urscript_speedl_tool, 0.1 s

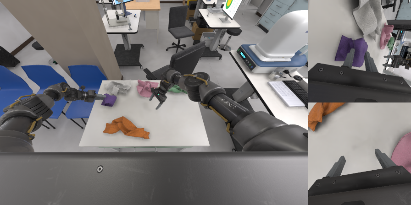R -2 703 433, -45 85 -28, -53 0 85, 88. L -416 689 484, 66 66 35, 69 -72 5, 30. Base. Camera 1553, 0 85 53, 100 0 0

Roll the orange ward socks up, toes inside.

speedl(in_tool([0.000, 0.000, 0.000, 0.00, 0.00, 0.00]), a=5) # right
rq_move(50) # right
speedl(in_tool([0.004, -0.006, -0.056, 0.00, 0.00, 0.00]), a=5) # left
rq_move(178) # left
set_base([0.000, 0.000, 0.00])
